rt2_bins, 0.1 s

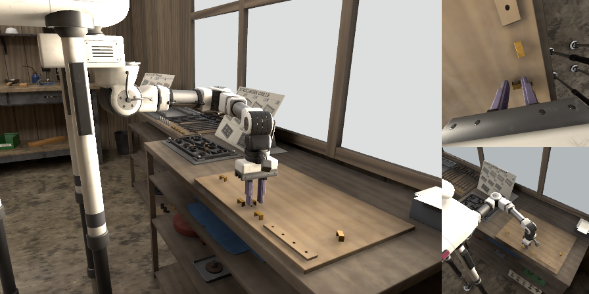R 526 -325 35, 0 0 -100, -100 10 0, 26. Base. Camera 34 -1001 434, 47 84 -28, 87 -49 1

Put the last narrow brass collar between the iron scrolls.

0 128 128 128 128 127 128 255 128 128 128
